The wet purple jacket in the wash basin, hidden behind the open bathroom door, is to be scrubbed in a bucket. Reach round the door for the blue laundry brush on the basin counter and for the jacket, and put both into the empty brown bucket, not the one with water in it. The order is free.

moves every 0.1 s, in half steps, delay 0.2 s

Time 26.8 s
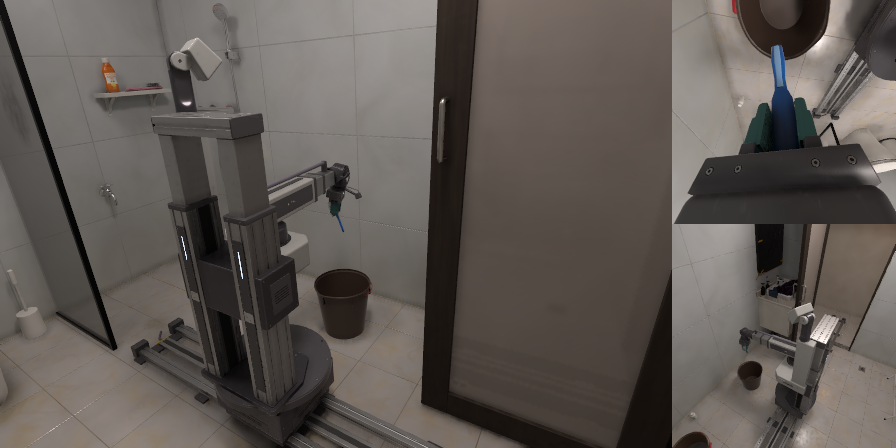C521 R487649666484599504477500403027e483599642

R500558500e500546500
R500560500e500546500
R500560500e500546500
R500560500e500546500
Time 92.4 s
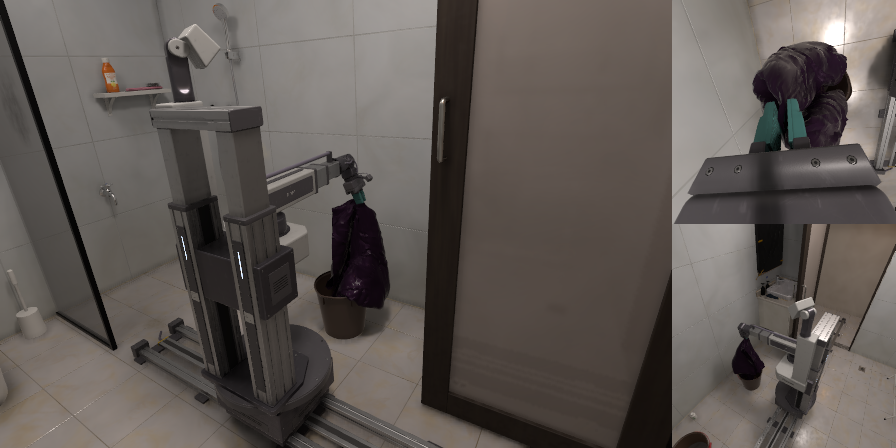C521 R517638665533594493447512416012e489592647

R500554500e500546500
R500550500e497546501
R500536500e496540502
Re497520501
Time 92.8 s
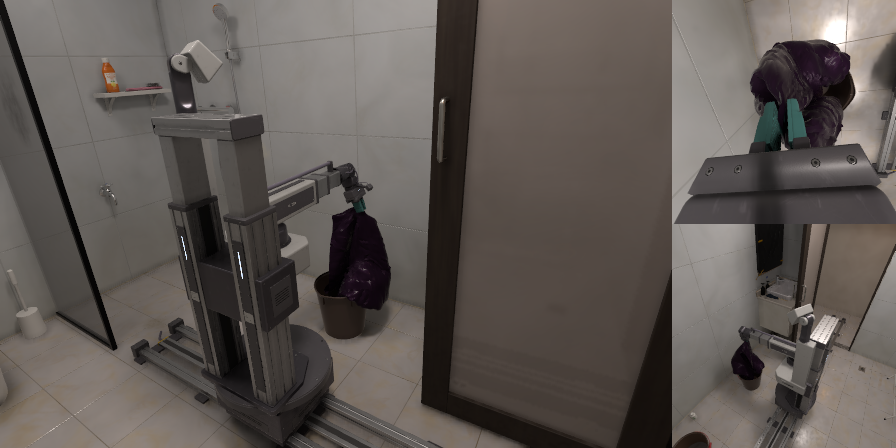C521 R517648665533594493447512416012e489602647

hold
hold
hold
hold
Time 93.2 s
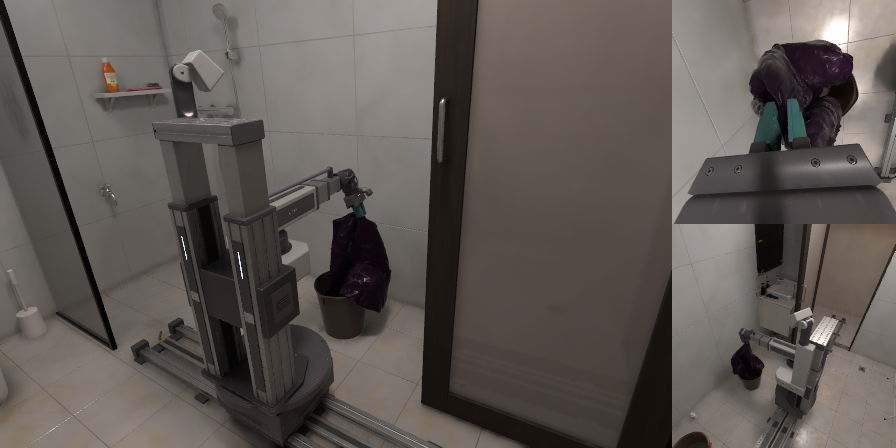C521 R517653665533594492447512416012e488607647

hold
hold
R470500495
R442500491
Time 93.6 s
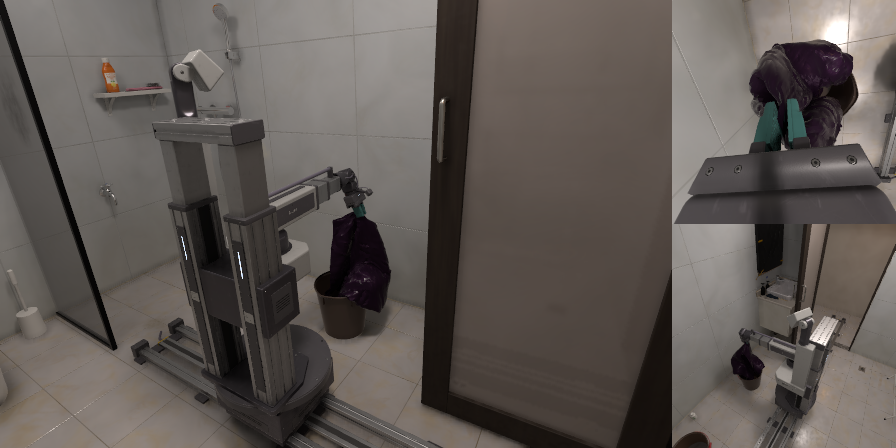C521 R517653665533594493447512416012e488607647

R425500487
R428500487
R427500484
R429500481
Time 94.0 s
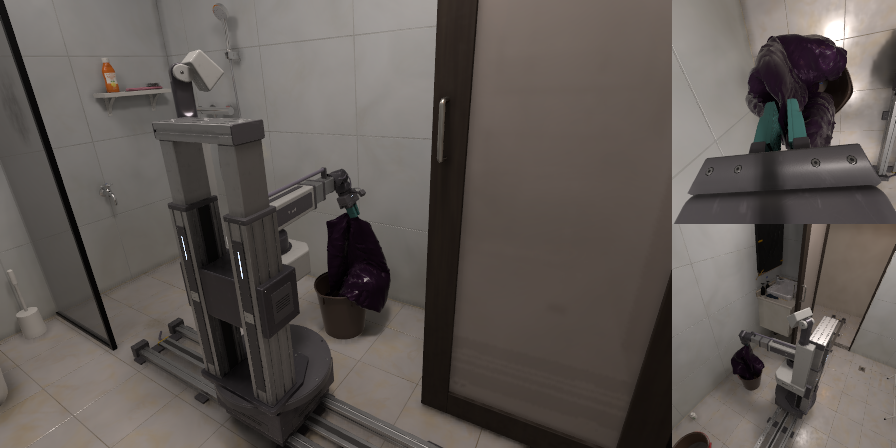C521 R508653663534594492448512416012e480607645

R429500478
R430500476
R431500474
R433500471
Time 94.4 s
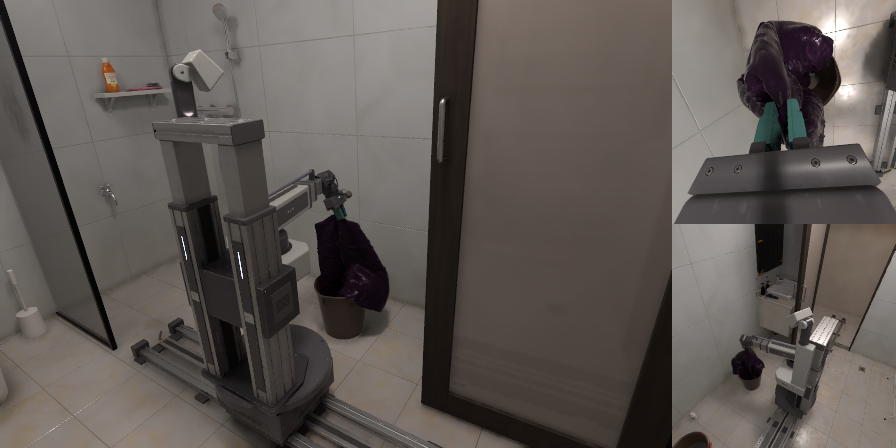C521 R493653659534594493447512416012e467607640

R440500471
R451500476
R473500487
R489500495
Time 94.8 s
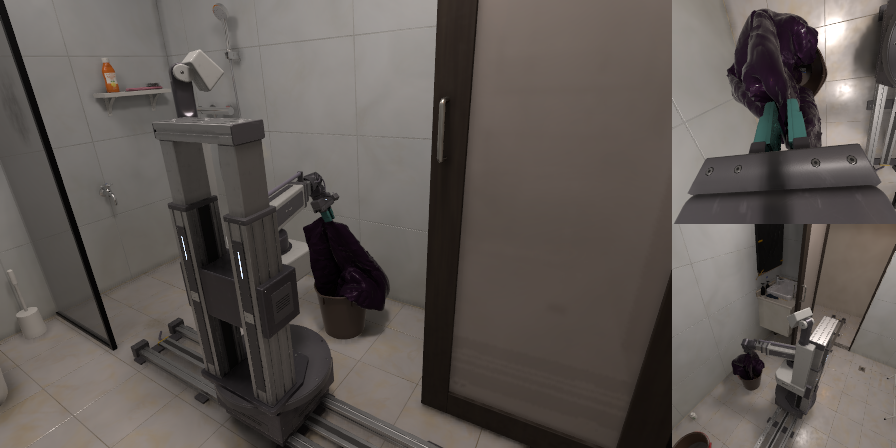C521 R480653654534594493447513416012e456607633

hold
R500500500499500502500
R500500500
hold
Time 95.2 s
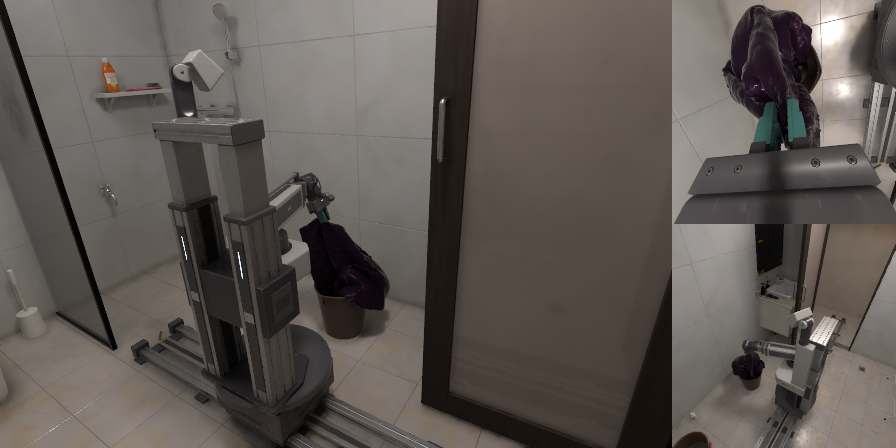C521 R476653652534594493447512416012e453607632

hold
hold
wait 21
R475500517
R452500533
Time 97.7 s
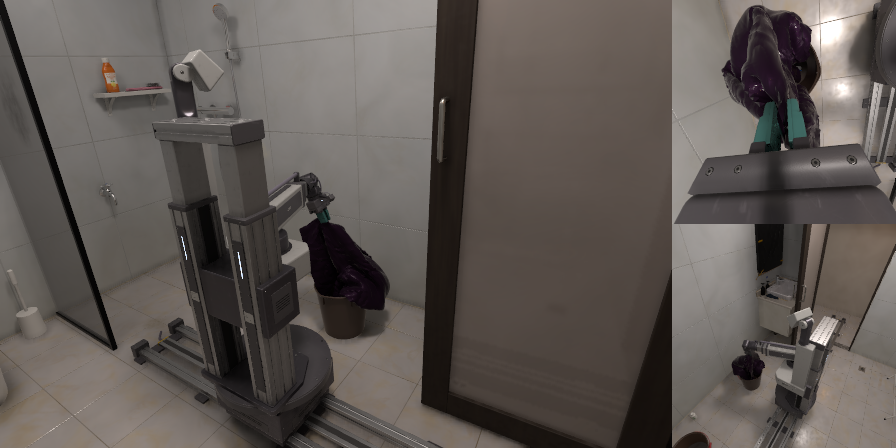C521 R476653652533594492447512416012e453607632

R440500542501500503500
R440500542
R437500538
R437500535
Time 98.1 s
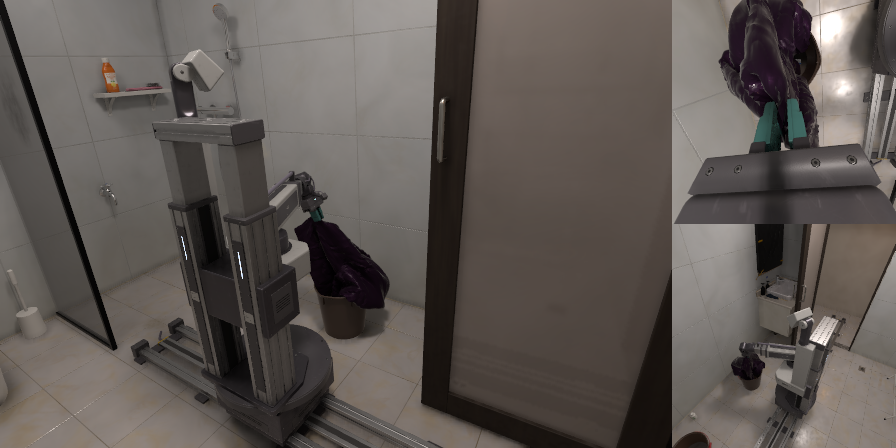C521 R467653659533594492447512416012e448607637

R443500530
R453500525
R472500513
hold
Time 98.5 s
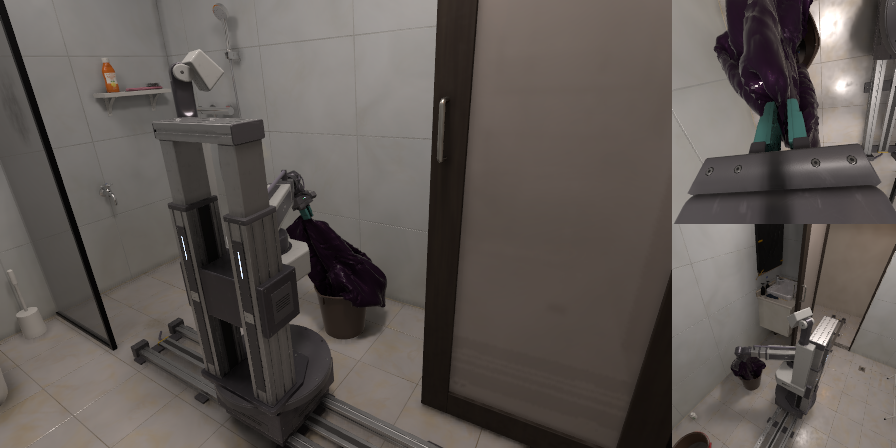C521 R455653666533594492447512416012e438607644

R497500501
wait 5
R498504499e497506501
R498514499e497518501
R497530501e497530501
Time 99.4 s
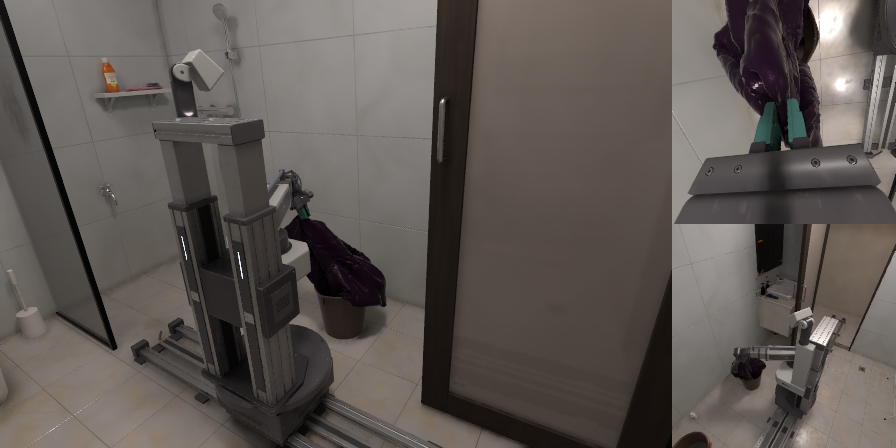C521 R453653667533594492447511416012e436607646

R499546502e500540500
R500556500e503548499
R500558500e503548499
R500556500e500546500
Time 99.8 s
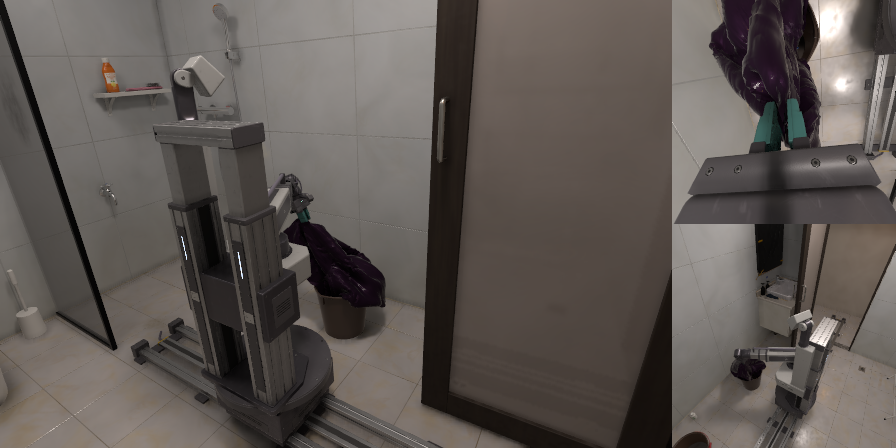C521 R453658667532594492447511416012e436612646

R500556500e500546500
R500554500e500546500
R500550500e497546501
R500536500e494540501
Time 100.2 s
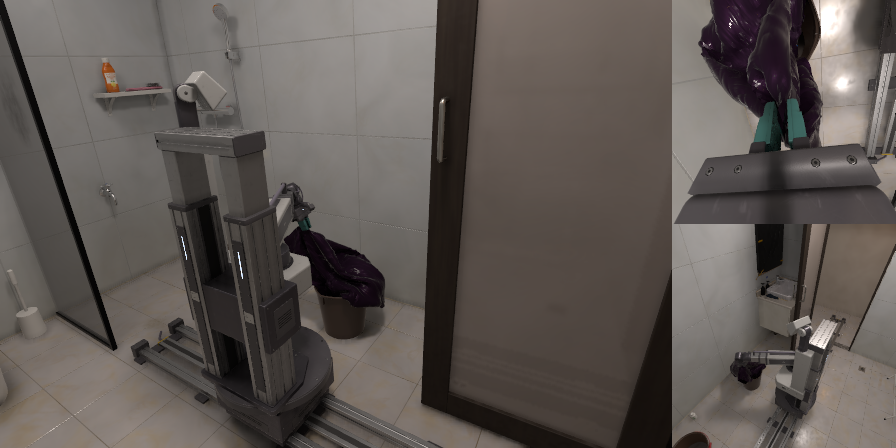C521 R453668667532595492447511416012e436622645

R500518500e497520501
Re497506501
R498498499500500500500
hold
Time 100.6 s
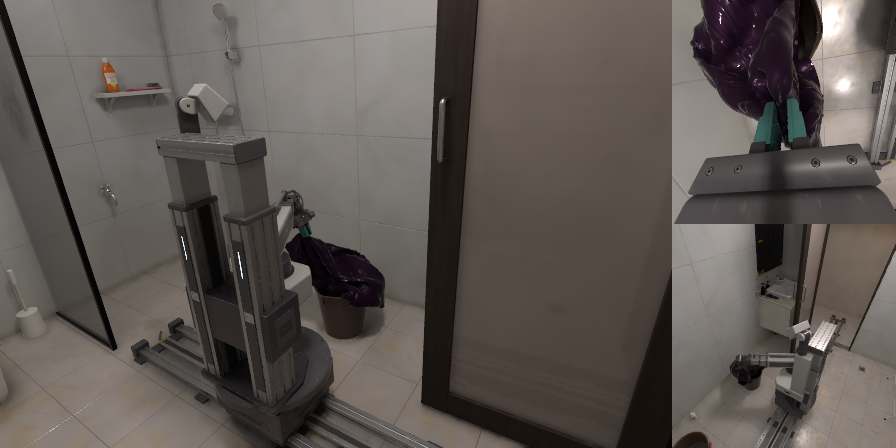C521 R453676667533594492447511416012e436630646

hold
hold
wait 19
R534502503500500504500
R567504503501500510500
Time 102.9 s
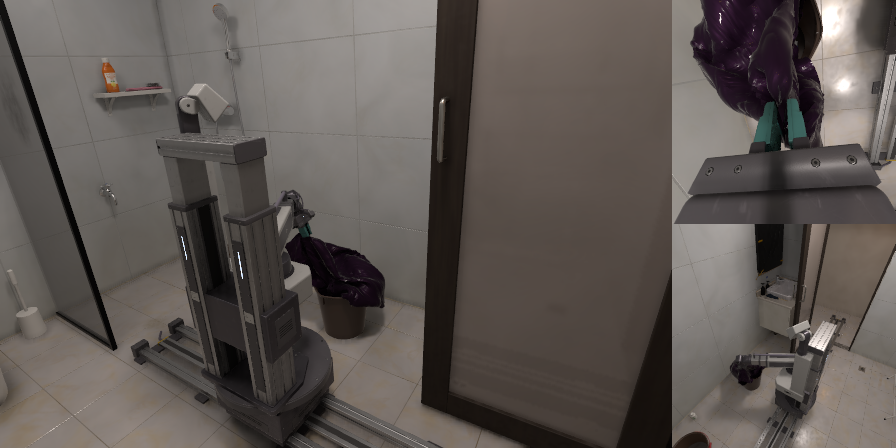C521 R453675667533594492447511416012e436630645

R585506500500500512500
R583506497501500510500
R585506493502500508500
R586504491503500509500
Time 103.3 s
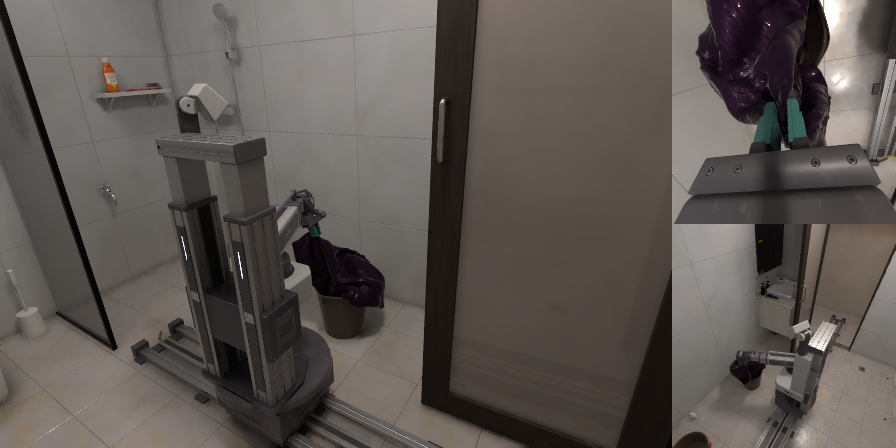C521 R466676667527596492447508416012e446629646

R586504489503500509500
R581502485505500508500
R572502484503500507500
R561502487502500504500
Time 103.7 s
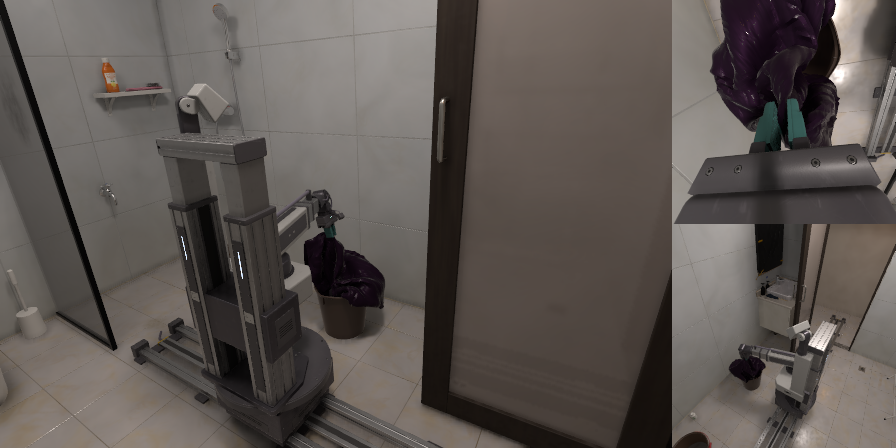C521 R483677665520598494446506416012e463630645

R536502492
R512500496502500501500
R501500498
hold
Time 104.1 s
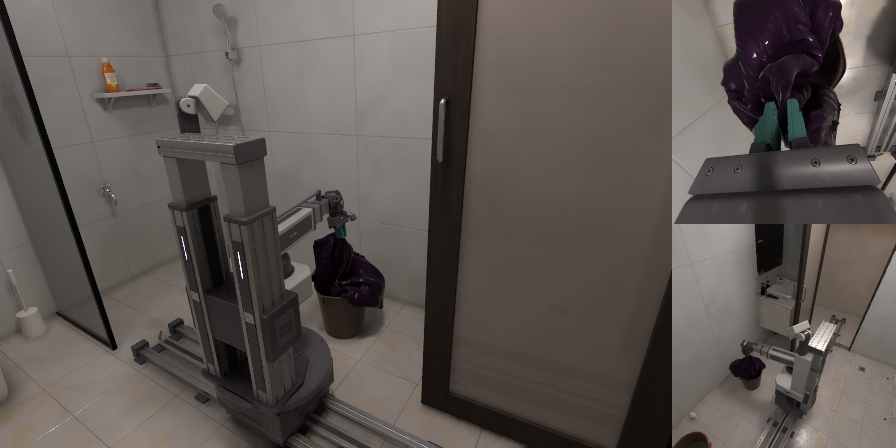C521 R494678663517598496446506416012e474630642

hold
hold
hold
hold
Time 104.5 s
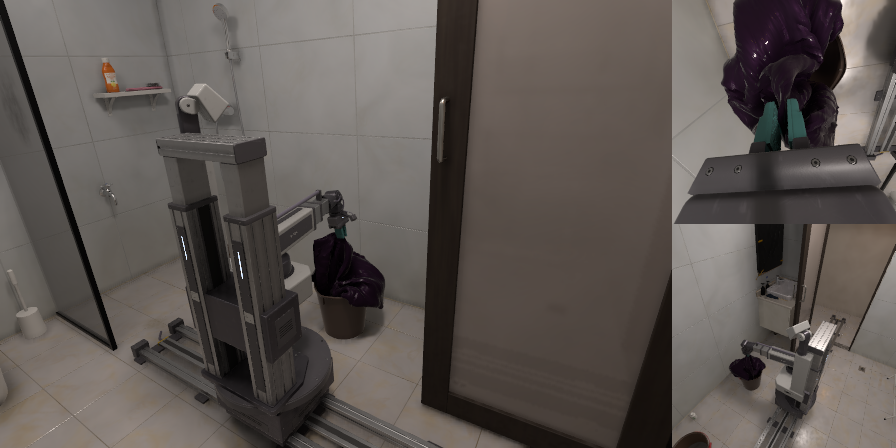C521 R494678663517599496446506416012e475630642

R500504500e499506502
R500514500e499516502
R500528500e499530502
R500540500e499540502
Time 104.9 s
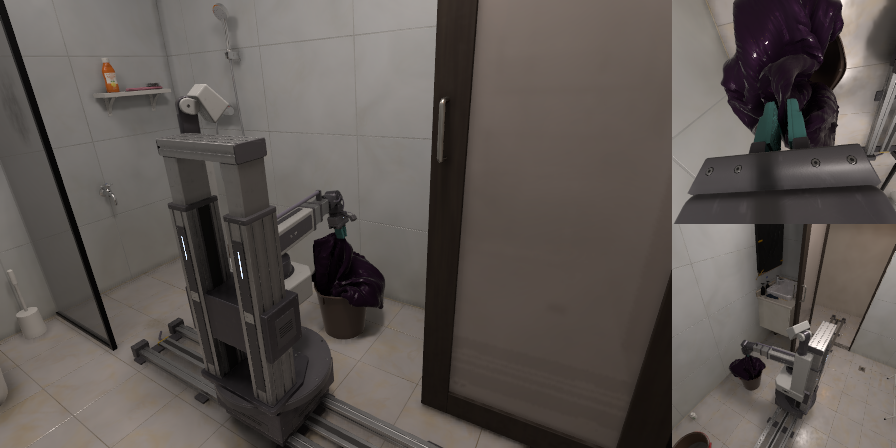C521 R494678663517599496446506416012e475630642

R500552500e502544501
R500558500e502546501
R500558500e502546501
R500558500e502546501
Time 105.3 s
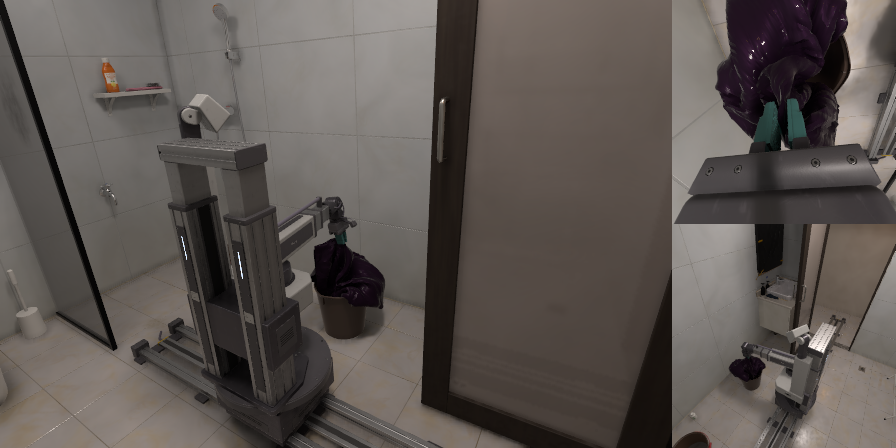C521 R494686663517599496446506416012e475637642

R500558500e500546500
R500560500e500546500
R500556500e499546502
R500558500e499546502
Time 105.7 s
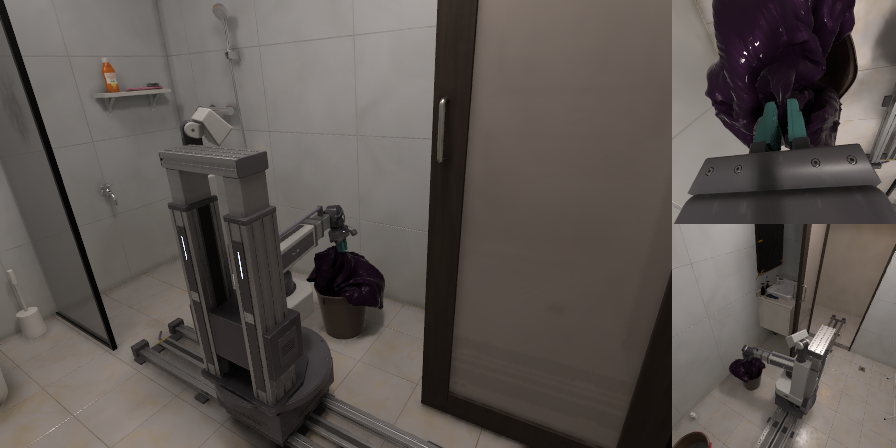C521 R494696663516599497446506416012e475647642

R500558500e499546502
R500558500e499546502
R500560500e500546500
R500558500e499546502
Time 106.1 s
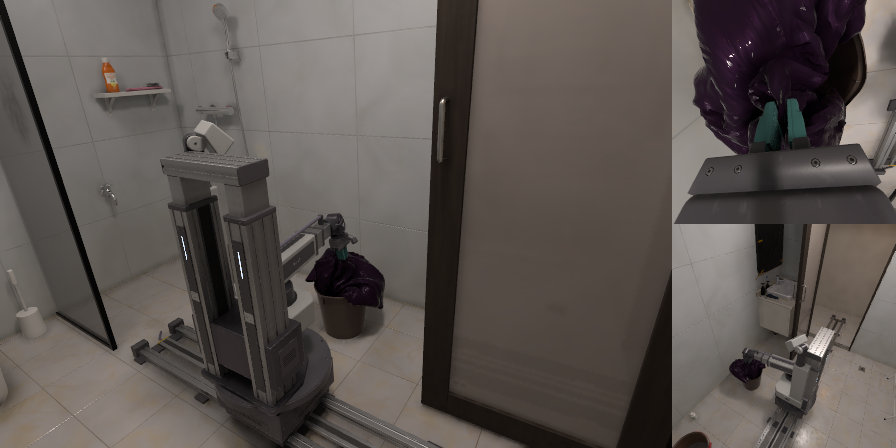C521 R494706663516599497446506416012e475657642

R500554500e499546502
R500546500e496546502
R500530500e497530501
hold
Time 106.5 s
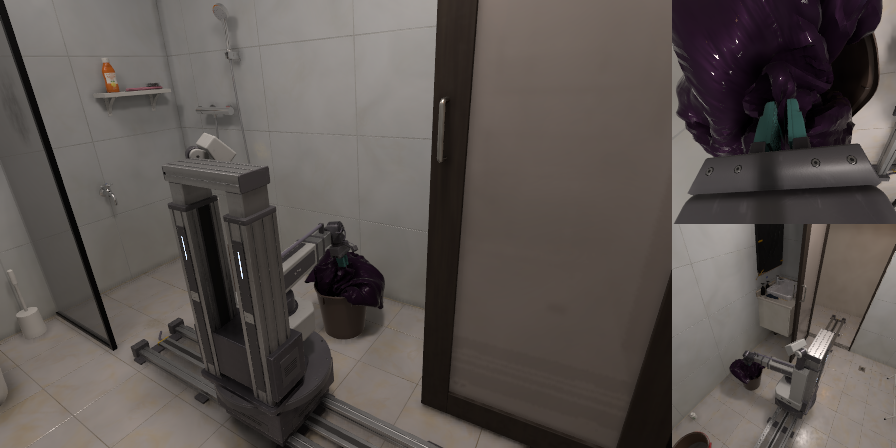C521 R494716663516599496446506416012e475667642

hold
hold
hold
hold
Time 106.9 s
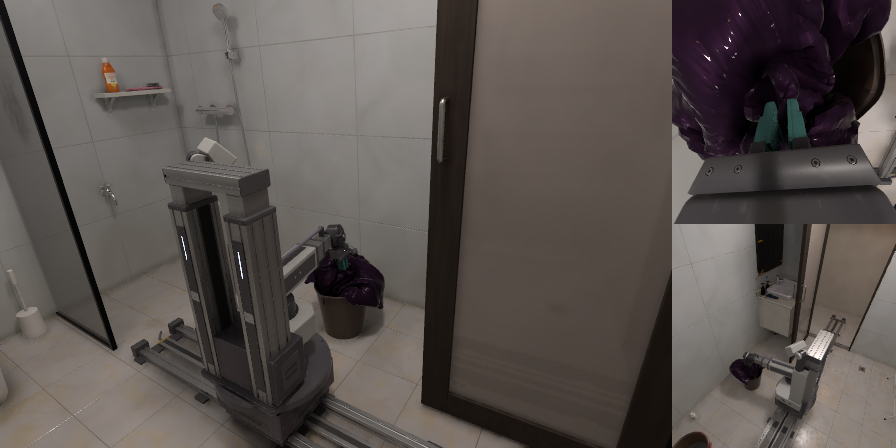C521 R494719663517599496446506416012e475671642

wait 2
R500504500
R500516500e499516502
R500532500e499532502
R500548500e501542503
R500552500e502546501
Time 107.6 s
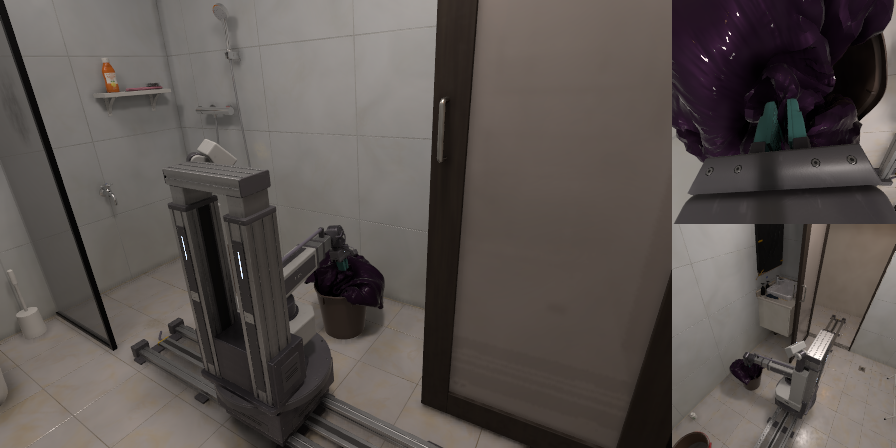C521 R494721663517599496446506416012e475672642

R502550501e501548503
R501540503e499540502
hold
hold
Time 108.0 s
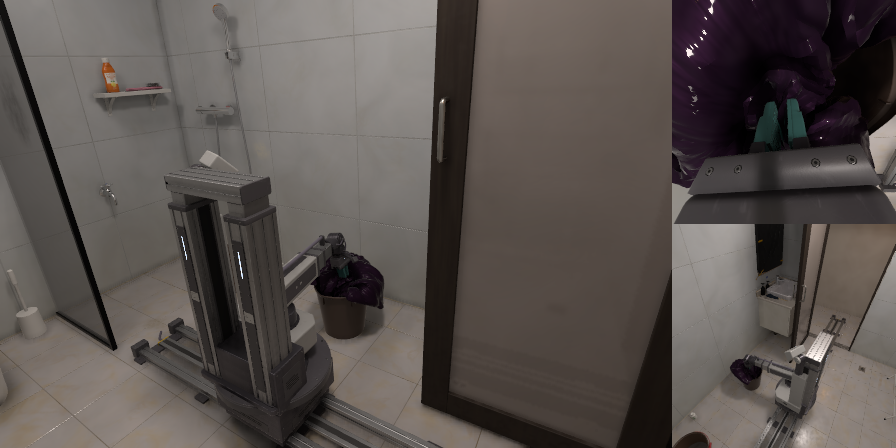C521 R494731663517599496446506416012e475681642

hold
hold
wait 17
R491500487
R484500473
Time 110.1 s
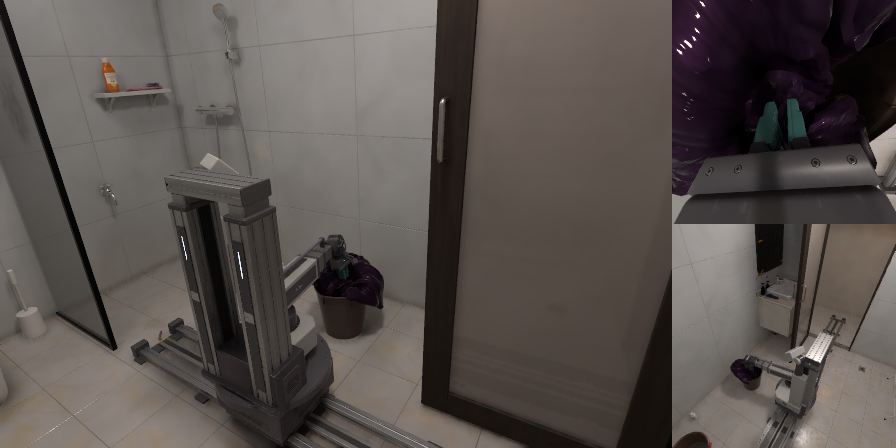C521 R494732663517599496446506416012e475684642

R478500464
R477500466498502499500
R477500466
R479500465
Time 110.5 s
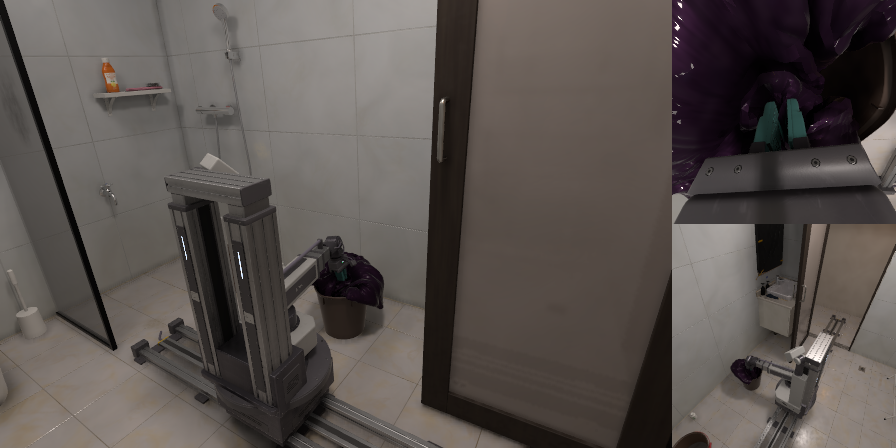C521 R491732658517599497446506416012e472684637

R479500465
R478500467
R479500470
R483500475
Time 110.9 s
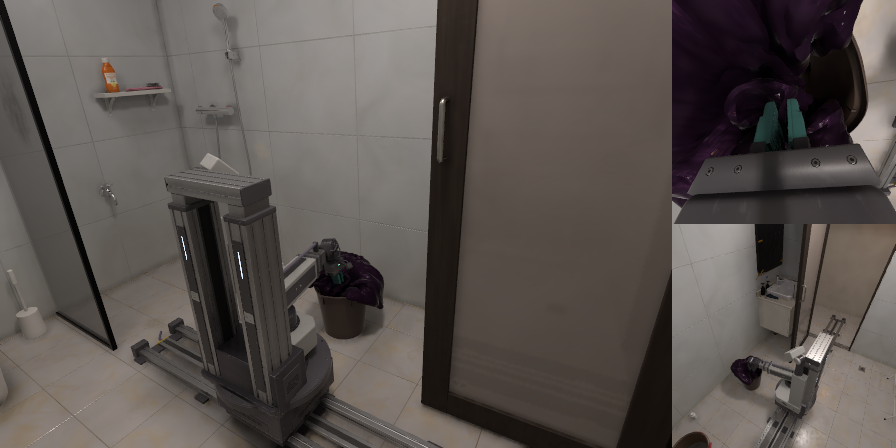C521 R486732651517598496446506416012e468684630

R491500485
hold
hold
hold
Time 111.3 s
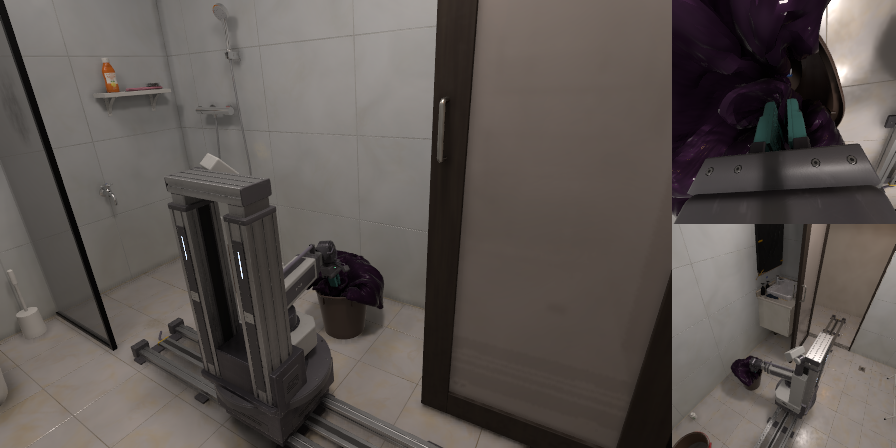C521 R483732646517598496446506416012e464684625

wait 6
R498500499500500500540
R500500500500500500540
R500500500500500500540
R500500500500500500540
R500500500500500500540
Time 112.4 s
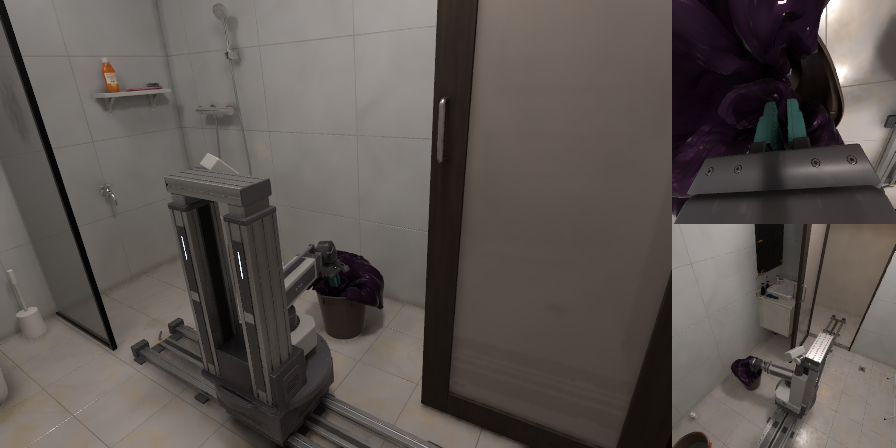C521 R483732646517598496446506416017e464684625

R500500500500500500534
hold
hold
hold
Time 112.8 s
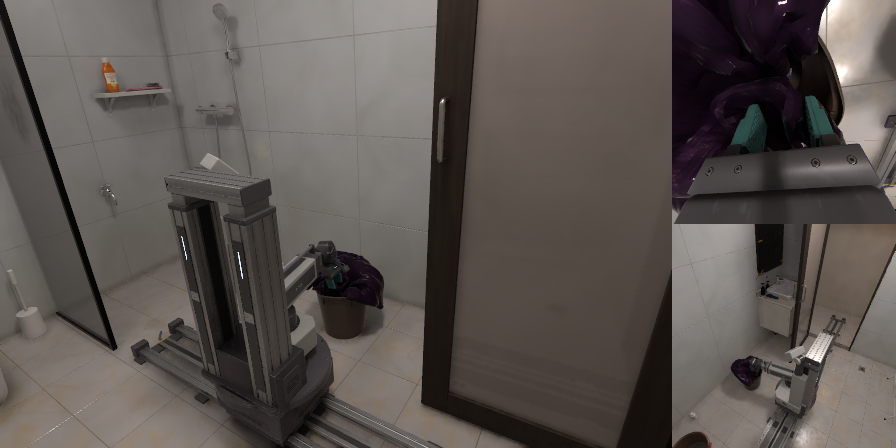C521 R483732646517598496446506416054e464684625

hold
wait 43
R500492500e500492500
R500480500e500480500
R500466500e500466500
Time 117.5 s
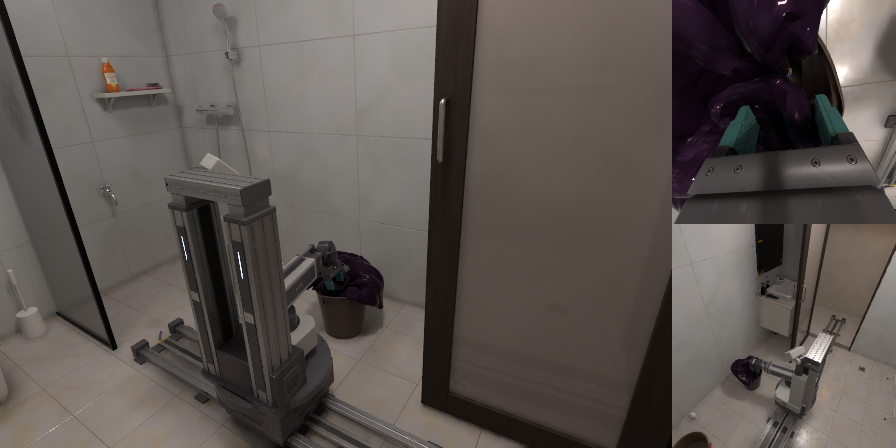C521 R483732646517598496446506416070e464684625

R500456500e500458500
R500446500e499454502
R500440500e497454501
R500440500e497454501
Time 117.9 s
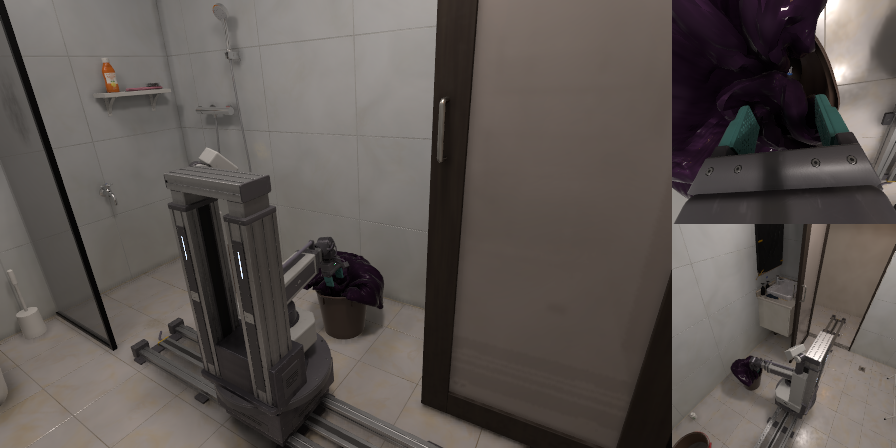C521 R483726646517598496446506416070e464678625

R500442500e500454500
R500440500e500454500
R500442500e500454500
R500440500e500454500
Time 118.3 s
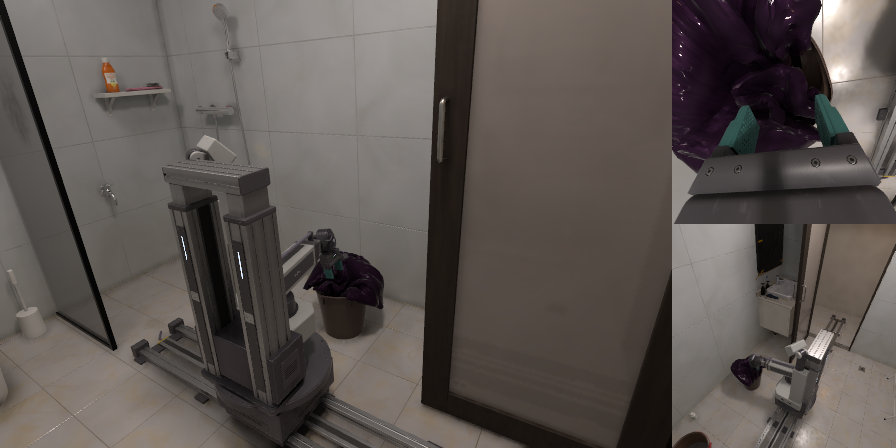C521 R483716646518598496446507416070e464668625

R500440500e500454500
R500440500e500454500
R500442500e500454500
R500442500e500454500
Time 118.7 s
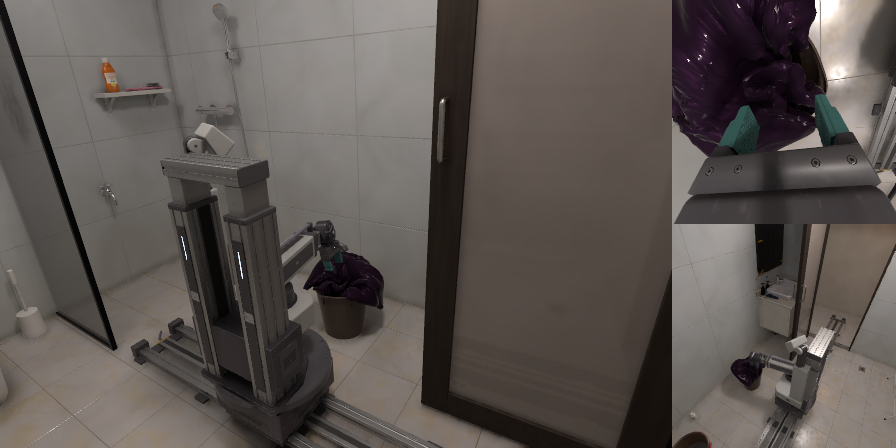C521 R483706646518598496446507416070e464658625

R500442500e500454500
R500446500e502454501
R500456500e503456499
R500470500e503470499
